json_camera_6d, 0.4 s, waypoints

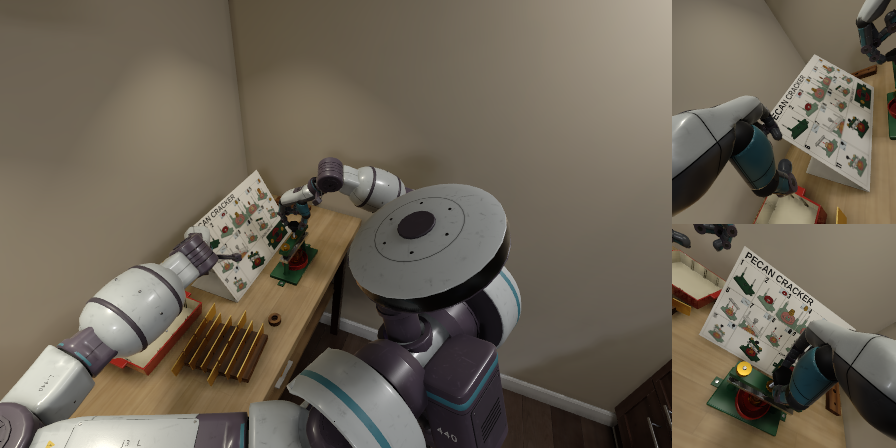R -148 -1 1276, -7 77 63, -93 -28 23, 19, tips 22 32 153, 23 86 154, 9 56 78. L -399 100 1081, -25 55 80, 30 82 -48, 23, tips 24 -28 133, 25 -89 136, 9 -54 93. Base. Camera 1011, 6 -78 -63
{"right": {"position": [-0.148, -0.001, 1.276], "rotation": [-0.355, 0.575, -0.737, -0.932, -0.275, 0.234], "gripper": 0.019, "thumb": [0.022, 0.032, 0.153], "index": [0.023, 0.086, 0.154], "middle": [0.009, 0.056, 0.078]}, "left": {"position": [-0.399, 0.100, 1.081], "rotation": [0.920, -0.124, 0.372, 0.304, 0.824, -0.478], "gripper": 0.023, "thumb": [0.024, -0.028, 0.133], "index": [0.025, -0.089, 0.136], "middle": [0.009, -0.054, 0.093]}, "base": [0.000, 0.000, 0.000]}

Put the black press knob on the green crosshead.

{"right": {"position": [-0.149, 0.005, 1.281], "rotation": [-0.355, 0.575, -0.737, -0.932, -0.275, 0.235], "gripper": 0.004, "thumb": [0.023, 0.045, 0.150], "index": [0.025, 0.073, 0.152], "middle": [0.009, 0.056, 0.078]}, "left": {"position": [-0.399, 0.100, 1.081], "rotation": [0.920, -0.124, 0.372, 0.304, 0.824, -0.478], "gripper": 0.023, "thumb": [0.024, -0.028, 0.133], "index": [0.025, -0.089, 0.135], "middle": [0.009, -0.055, 0.092]}, "base": [0.000, 0.000, 0.000]}
